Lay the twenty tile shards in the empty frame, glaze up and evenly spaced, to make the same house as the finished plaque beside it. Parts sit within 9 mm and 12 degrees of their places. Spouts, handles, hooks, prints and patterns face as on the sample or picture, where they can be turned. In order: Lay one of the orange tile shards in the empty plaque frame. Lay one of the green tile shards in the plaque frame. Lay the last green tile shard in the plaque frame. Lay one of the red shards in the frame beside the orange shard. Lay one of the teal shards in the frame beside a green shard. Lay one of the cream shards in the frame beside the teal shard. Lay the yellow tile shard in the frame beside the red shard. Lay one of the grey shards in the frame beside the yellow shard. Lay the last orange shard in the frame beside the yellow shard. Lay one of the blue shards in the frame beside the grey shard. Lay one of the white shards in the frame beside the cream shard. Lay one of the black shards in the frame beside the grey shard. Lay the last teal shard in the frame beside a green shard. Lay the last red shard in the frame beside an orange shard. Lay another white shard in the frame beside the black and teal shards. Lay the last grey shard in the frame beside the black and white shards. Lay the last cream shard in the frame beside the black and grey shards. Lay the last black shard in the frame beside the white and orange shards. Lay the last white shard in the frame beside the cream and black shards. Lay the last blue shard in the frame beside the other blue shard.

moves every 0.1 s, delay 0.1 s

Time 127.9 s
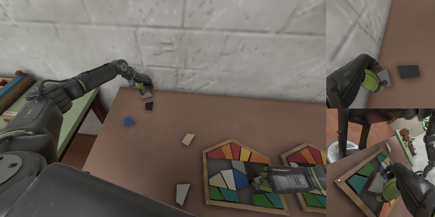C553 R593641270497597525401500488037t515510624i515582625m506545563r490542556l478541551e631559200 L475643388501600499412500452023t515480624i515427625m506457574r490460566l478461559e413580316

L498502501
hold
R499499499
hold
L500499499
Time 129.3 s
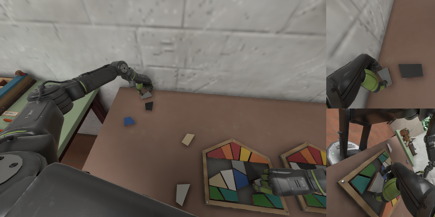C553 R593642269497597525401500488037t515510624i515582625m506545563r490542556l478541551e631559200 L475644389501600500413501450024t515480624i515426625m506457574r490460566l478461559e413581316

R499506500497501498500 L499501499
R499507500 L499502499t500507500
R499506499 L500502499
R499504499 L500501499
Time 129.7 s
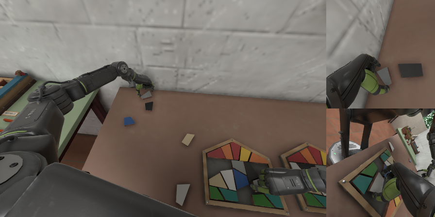C553 R593646270499598522401502489037t515510624i515582625m506545563r490542556l478541551e631561202 L475645388501600500413501450045t515495624i515412625m506457574r490460566l478461559e414581316

L499501499
L499501499
L499501499
L499501499
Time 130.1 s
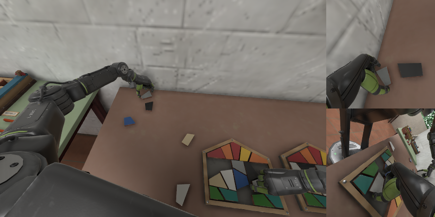C553 R593647270499598522401502489037t515510624i515582625m506545563r490542556l478541551e631561202 L475646388501600500413501450046t515495624i515412625m506457574r490460566l478461559e414582316

L499504499
L500507499
L500508499
L500506500
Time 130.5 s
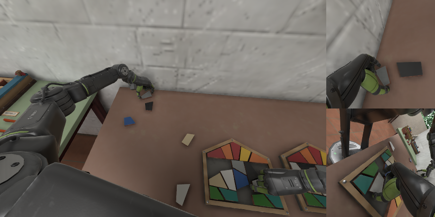C553 R593647270499597522401502489037t515510624i515582625m506545563r490542556l478541551e631561202 L475649388501600500413501450046t515495624i515412625m506457574r490460566l478461559e414583316

L499503499
hold
hold
hold
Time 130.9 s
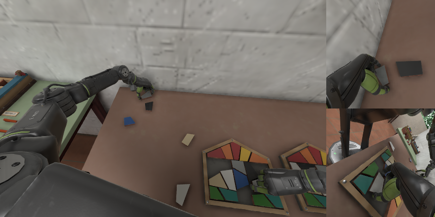C553 R593646270499597522401502489037t515510624i515582625m506545563r490542556l478541551e631561202 L475650388501600500413501450046t515495624i515412625m506457574r490460566l478461559e415584316

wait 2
R500499499
hold
Rt499516499r500501500l500501499
hold
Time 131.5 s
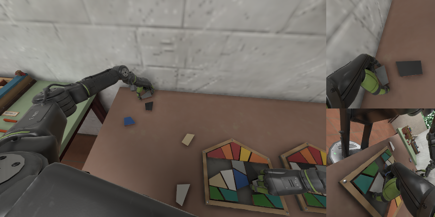C553 R593647270499597522401502489037t515510624i515582625m506545563r490542556l478541551e631561202 L475650388501600500413501450046t515495624i515412625m506457574r490460566l478461559e415584316

hold
Rt501508500i501493500 Lt500493500i500505500
Rt501500500i500499500r500499500l500499501
Rt501498500i500502500 Li500505500
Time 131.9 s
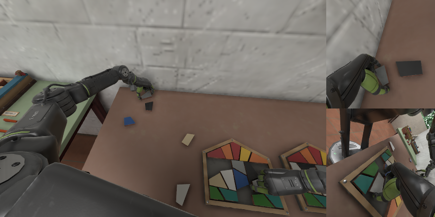C553 R593647270499598522401502489038t514510625i515582625m506545563r490543556l478542550e631561202 L475650388501600500413501450045t515494624i515413625m506457574r490460566l478461559e415584316

Rt501496500i500504500 Lt501500500i500501500
Ri500504500 Lt501495500i501506500m500500499r500500499
Rt500497500 Lt501489500i501511500m500500497r500500497l501500498
Rt500499500i500502500m500499505r500499502l501499503 Lt500484499i501515499
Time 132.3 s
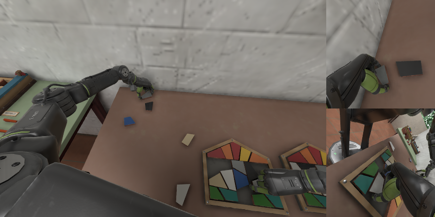C553 R593646270499598522401502489043t515507625i515586625m506545563r490542556l478541551e631561202 L475650388501600500413501450040t515491624i515416625m506457574r490460566l478461559e415584316

R500500499m500499506r500499506 Lm500500497r500500497l501500497
R500499500499500503500t500501500m500501507r500500505 L499495499t500485499i501515499m500500497r500500497
R500497501499500507500m500500506r500500503l501499505 L499487500m500500497r500500497l501500497
R500496502499500510500m500500505r500500502 L499479497m500500497r500500497
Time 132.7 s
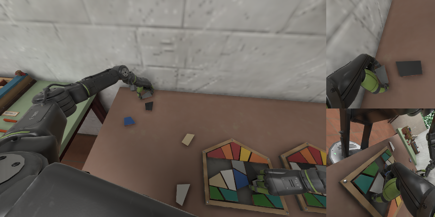C553 R594647270498598522401500489045t515506625i515587625m506544568r490541561l478540554e631562202 L475650388501600500413501450038t515489624i515417625m506457570r490460563l479461557e415583316

R501495502499500511500r500500502 L499474492m500500497r500500497l500500498
R499496501499500509500m500500502r500500502l500500502 L498476486m500500497l500500498
R495498499r500500502 L497485479499500500500m500500497r500499497l500500498
R493499498r500500502 L497494478
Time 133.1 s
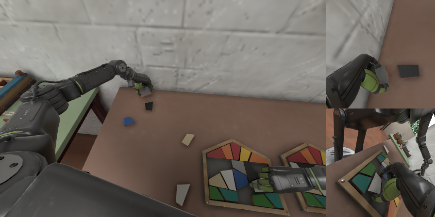C553 R593645270483597520402485489044t515506625i515587625m506544573r490541563l479539558e631563204 L474641385501600500413501450038t514489625i515417626m506456566r490460559l479461554e409579314

R493499497 L498498484m500499498l500499499e489494494
R493499497r500499501 L499498491
R495499498 L499498497m500499498r499499499l500499499
R497499499
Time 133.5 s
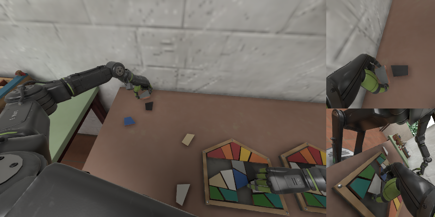C553 R591645270483596520402485489045t515505625i515587625m506544574r490541565l479539559e631563204 L474639379501600500413500450038t514489625i515417626m506456564r491459557l479460552e404577312

R498499499
R499498499t501502499 Lr500498499l500499499
R500495499
R501493500
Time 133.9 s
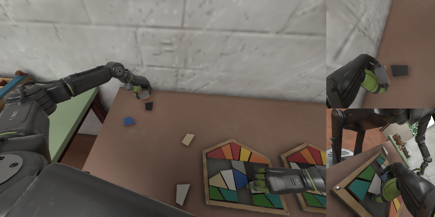C553 R590645270483596520402485489044t515506625i515587625m506544574r490540566l479539559e631563204 L474640379501600499413500450038t514489625i515417626m506455562r490458556l478459551e404577311

R500491500
R500489499t500499501
R500486499
R500488499
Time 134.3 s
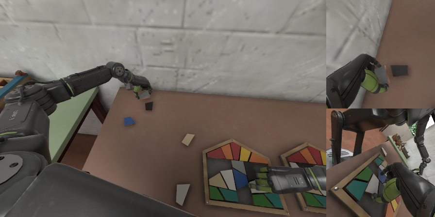C553 R590641270483596520402485489044t516507624i515587625m506544574r490540566l479539559e631561202 L474640379501600499413500450038t514489625i515417626m506455562r490457556l478459551e404577312

hold
hold
Lt502484498
hold
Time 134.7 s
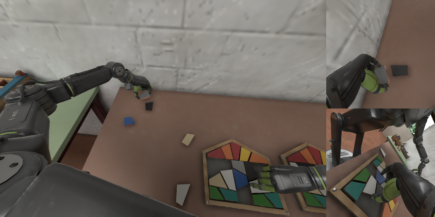C553 R590639270483596520402485489044t515506625i515587625m506544574r490540566l479539559e631561202 L474640379501600499413500450038t514489625i515417626m506455562r490457556l478459551e404577312

B499497499
B497487495
B495473489
B492461483
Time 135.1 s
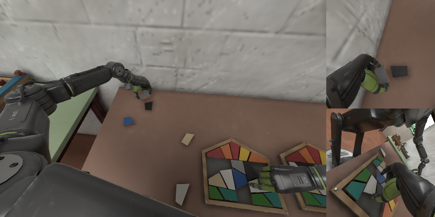C553 R591638269483597520402485489044t515506625i515587625m506544574r490540566l479539559e633561201 L474640378501600499413500450038t516489624i515417626m506455562r490457556l478459551e406577311

L507495496501500501500 B490452479
B488447478
L499498498 B489448479
Lt500486498 B490454480
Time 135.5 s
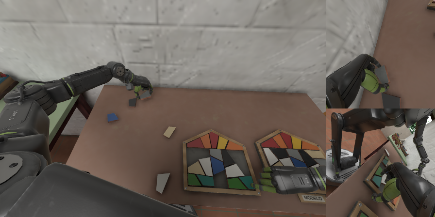C553 R591639269483596520402485489044t515506625i515587625m506544574r490540566l479539559e631561201 L474639378500600500413500450038t516489624i515417626m506455562r490457556l478459551e404577311

B492463484
B494474489
B497488495
L497500501
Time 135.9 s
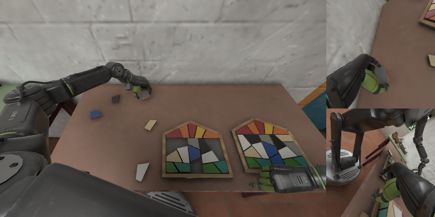C552 R589639270482596520402484489044t515506625i515587625m506544574r490540566l479539559e629561203 L472639379500600500413500450038t515489624i515417626m506455562r490457556l478459551e402577312

hold
hold
hold
hold
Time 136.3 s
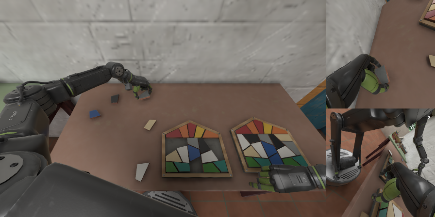C553 R590639270483597520402485489044t515506625i515587625m506544574r490540566l479539559e632561201 L474640379501600499413500450038t515489624i515417626m506455562r490457556l478459551e405577311

hold
hold
hold
hold
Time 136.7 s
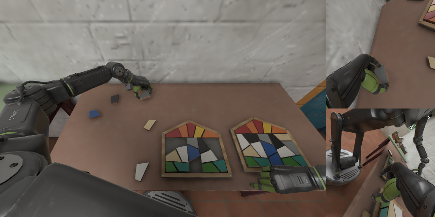C553 R590639270483596520402485489044t515506625i515587625m506544574r490540566l479539559e631561202 L474639379500600500413500450038t515489624i515417626m506455562r490457556l478459551e404577312

R499495499 L504499495500498500500
R500491499 L511498489500496500500
R503488501500501499500 L521498480500492500500
R506488503499501499500 L530499473500487500500
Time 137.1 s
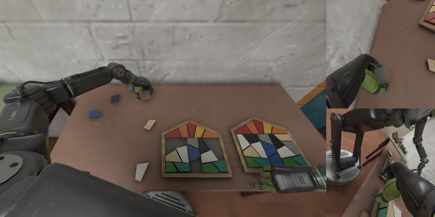C553 R590637270483596520402485489044t515506625i515587625m506544574r490540566l479539559e631560201 L476640376500600499415500448038t515489624i515417626m506455562r490457556l478459551e404577311

R509491506498502499500 L539499466500484500500
R512495510497503498500 L545499461500483500500
R515497511497503497500 L547499460500482500500
R516498511497504497500 L546498461500481499500
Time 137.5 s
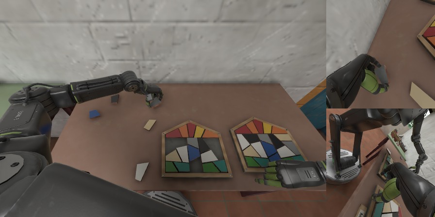C553 R594634273485597518401487492044t515506625i515587625m506544574r490540566l479539559e631560202 L492640363500600499428499431038t515489624i515417626m506455562r490457556l478459551e407580312

R515499511497504497500 L545498461500480499500
R515499511497504497500 L545498461500480500500
R515499512497504497500 L546498461500481500500e555524508
R515499512497503497500 L545499460500482500500e560521504
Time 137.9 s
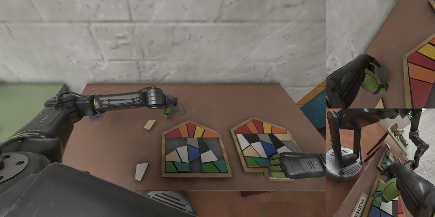C553 R601633278490599514400490498044t515506625i515587625m506544574r490540566l479539559e631562206 L512639346500600499451499413038t515489624i515417626m506455562r490457556l478459551e422591315

R515498512497503497500 L545499460500482500500e565520499
R515498511497504497500 L545499461500481500500e569519493
R514499511497504497500 L545499460500481500500e570517486
R515498512497504497500 L544499460500482500500e570512479
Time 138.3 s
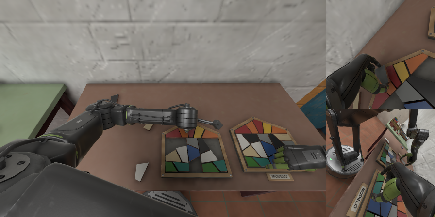C553 R608633283495599509400494504044t515506625i515587625m506544574r490540566l479539559e631564210 L532639329500600499476500403038t515489624i515417626m506455562r490457556l478459551e449600315

R515498512496504498500 L544500460500482500500e568505477
R514499511496504498500 L543502461500483500500e565492481
R513499510497504498500 L536505468500486500500e554484485
R511498509498503498500 L527506476500489500500e541483487
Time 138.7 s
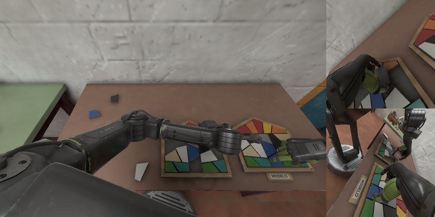C553 R615633288498600504401497510044t515506625i515587625m506544574r490540566l479539559e631567216 L551640312500600500503500400038t515489624i515417626m506455562r490457556l478459551e478602306

R507498506498502498500 L514505485500493500500e525488492
R503498504 L506503493500497500500e513493497
Lt499485499e505497499
L499499499
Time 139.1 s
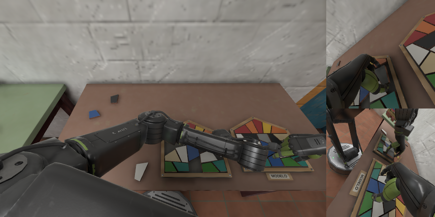C553 R619633291500600501401500514044t515506625i515587625m506544574r490540566l479539559e630568220 L559643305499600500515500401038t515489624i515417626m506455562r490457556l478459551e490597303

L499498499500500499500
hold
hold
R499499499 L499502499
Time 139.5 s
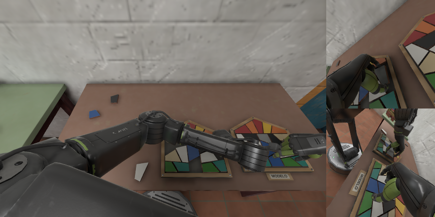C553 R619633291500600501401500514044t515506625i515587625m506544574r490540566l479539559e631568220 L560643304500600500515500401038t514489624i515417626m506455562r490457556l478459551e490597303

L499506498500500501500t502485499
L499507498
L499506499
L499505499
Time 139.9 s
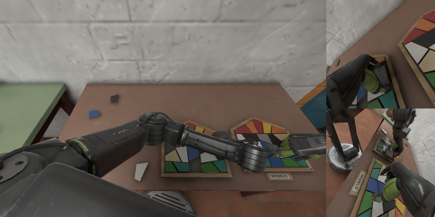C553 R619633291500600501401500514044t515506625i515587625m506544574r490540566l479539559e631568220 L560645304499600500515500401038t514489624i515417626m506455562r490457556l478459551e490598302

L499503499
hold
hold
Lt501489499i501511499
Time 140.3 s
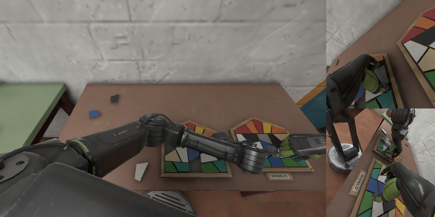C553 R619633291500600501401500514044t515506625i515587625m506544574r490540566l479539559e631568220 L560647304499600500515500401039t515490624i515416626m506455562r490457556l478459551e490598301

Lt500496500i500504500
Lt500501500i500499500
Lt500503500i500497500
Lt500503500i500496500
hold
L498499500499500500500t500502500i500499500m500501502r500501502l500501501
L499498501495500499500m500501506r500502504l500501503
L499496502492500498500m500500507r500503505l501502506e498494507
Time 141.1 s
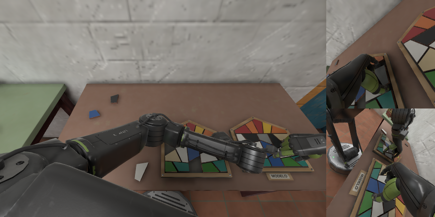C553 R619633291500600501401500514044t515506625i515587625m506544574r490540566l479539559e631568220 L560647304499600498515499401044t515493624i515413626m506456563r490457557l478459551e490598301

L499495502490500498500m500500506r500501506e498488512
L499496501490500499500m500500506e498487512
L499497497494500499500r500499503l500500502e501491506
L499498493m500500503r500500502l500500502
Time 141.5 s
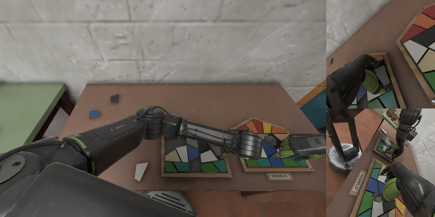C553 R619633291500600501401500514044t515506625i515587625m506544574r490540566l479539559e631568220 L560646304501599485515485402044t515494624i515413626m506456572r490459563l479461557e488595306

L499498491r500500502e504497499
L500499491m500500501l500500502
L500499493r500501501
L499499495
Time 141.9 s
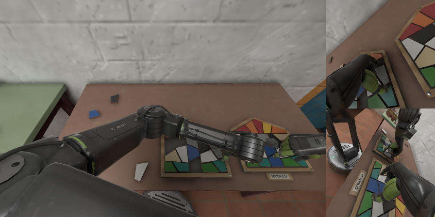C553 R619633291500600501401500514044t515506625i515587625m506544574r490540566l479539559e631568220 L560646301501599484515484402044t515494624i515412626m506456574r490459565l478461559e489593306

L499499496
hold
L499496500
L498494501
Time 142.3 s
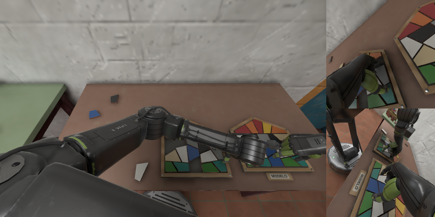C553 R619633291500600501401500514044t515506625i515587625m506544574r490540566l479539559e631568220 L560646300501599484515484402044t515494624i515412626m506456574r490460566l478461560e489594305

L498492501
L497490501500502500500e499500501
L493488503500508500500
L487488505500516500500
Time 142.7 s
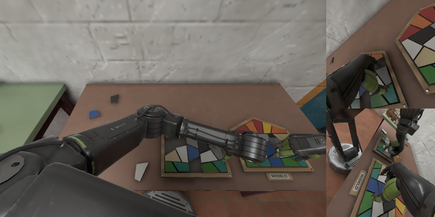C553 R619633291500600501401500514044t515506625i515587625m506544574r490540566l479539559e631568220 L560642300501599484512484402044t515494624i515413626m506456574r490460566l478461560e489593306

L479491509501526499500
L472495512502534499500
L468497514502540499500
L467498514502543499500e442481527
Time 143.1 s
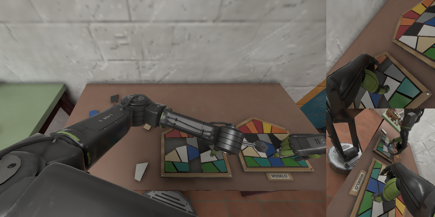C553 R619633291500600501401500514044t515506625i515587625m506544574r490540566l479539559e631568220 L550639305496599487471486405044t515494624i515413626m506456574r490460566l478461560e475591315

L466499514502544499500e440478522
L465499514501544499500e439477515
L465499514501544499500e441476509
L466499514500543498500e447474505
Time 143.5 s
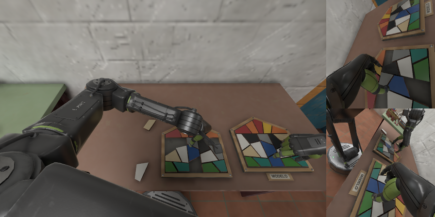C553 R620633291500600501401500514044t515506625i515587625m506544574r490540566l479539559e631568220 L536639312491599494418489443044t515494624i515413626m506456574r490460566l478461560e450582325

L469500513500540498500e458474502
L472499512500536498500
L474499512500534498500
L475499512499532498500
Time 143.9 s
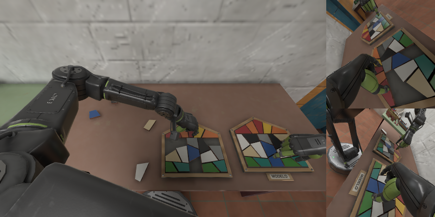C553 R620633291500600501401500514044t515506625i515587625m506544574r490540566l479539559e631568220 L523640318492600500400492497044t515494624i515413626m506456574r490460566l478461560e431571326

L475499512500532499500
L474499511500533499500
L473499511499535498500e491516494
L471499511498537498500e496518495
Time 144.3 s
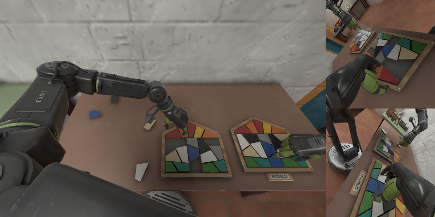C553 R620634291500600501401500514044t515506625i515587625m506544574r490540566l479539559e631568220 L512639323494600503410494544044t515494624i515413626m506456574r490460566l478461560e424567325

L468500512498540499500
L467499515499543499500
L466500515499545499500
L466500515499545499500e517497506
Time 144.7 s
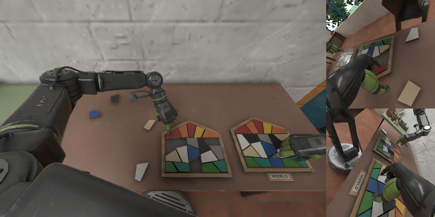C553 R620633291500600501401500514044t515506625i515587625m506544574r490540566l479539559e631568220 L499639329499600502451498587044t515494624i515413626m506456574r490460566l478461560e424572323

L466502515498543500500e517494506
L468504514499541501500e519494507
L474508511499534501500e516496505
L481510508500524501500
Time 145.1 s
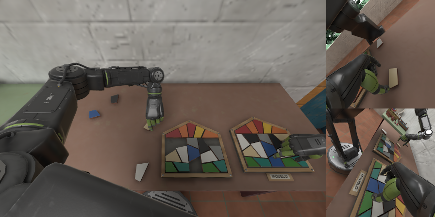C553 R620633291500600501401500514044t515506625i515587625m506544574r490540566l479539559e631568220 L486641335501600499510501599044t515494624i515413626m506456574r490460566l478461560e429570325

L489509505501514501500
L494506502501507501500
hold
hold
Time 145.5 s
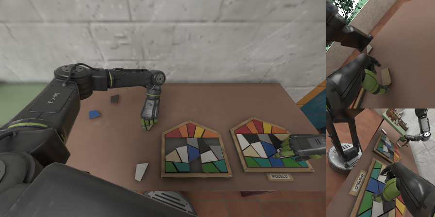C553 R620633291500600501401500514044t515506625i515587625m506544574r490540566l479539559e631568220 L482644337500600499529501596044t515494624i515413626m506456574r490460566l478461560e432571326

L499500499
L500504500
L500509500
L499511499
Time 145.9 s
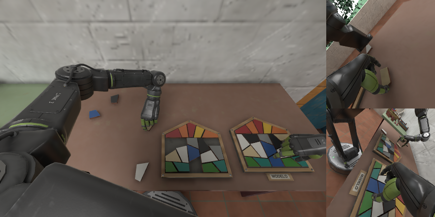C553 R620633291500600501401500514044t515506625i515587625m506544574r490540566l479539559e631568220 L482646338500600499529501596044t515494624i515413626m506456574r490460566l478461560e433571326

L498510499
L499507499
L499505499
hold
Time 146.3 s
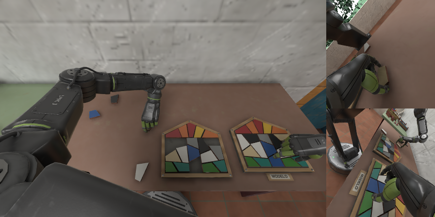C553 R620633291500600501401500514044t515506625i515587625m506544574r490540566l479539559e631568220 L482650337500600499529501596044t515494624i515413626m506456574r490460566l478461560e434573326

hold
L499499500500500500500
hold
hold
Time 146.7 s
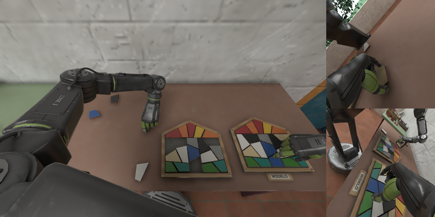C553 R620633291500600501401500514044t515506625i515587625m506544574r490540566l479539559e631568220 L482651337500600499528501596044t515494624i515413626m506456574r490460566l478461560e434574326

Lt500496500i500504500
hold
Lt500496500i500504500
Lt500496500i500504500
Li500504500
Lt500499500i500501500
Lt501494500i501506500m500500498r500500499l501500499
